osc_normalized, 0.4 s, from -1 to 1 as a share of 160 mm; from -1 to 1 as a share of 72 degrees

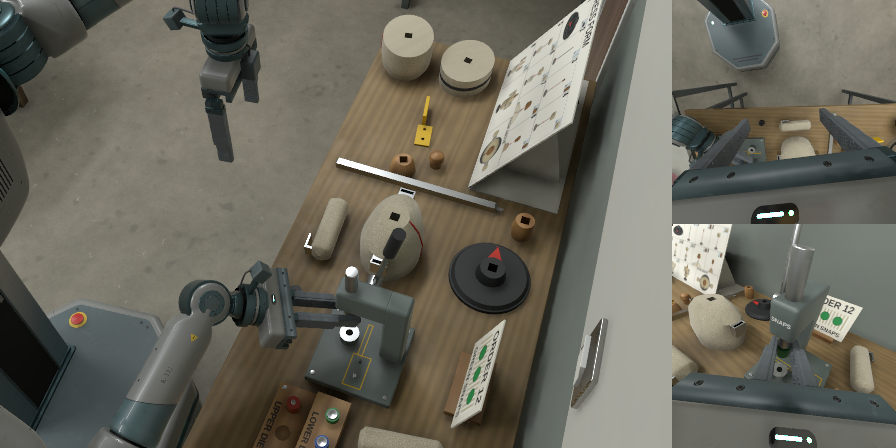R 691 73 893, 83 36 -42, 40 -92 0, 23. L 449 268 1101, 0 0 -100, 0 100 0, 128. Camera 800 -493 1990, -13 56 -82, 97 24 0

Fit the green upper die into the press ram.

[0.005, -0.005, -0.005, 0.000, 0.000, 0.000, 0.41, 0.001, -0.002, 0.000, 0.000, 0.000, 0.000, -1.00]
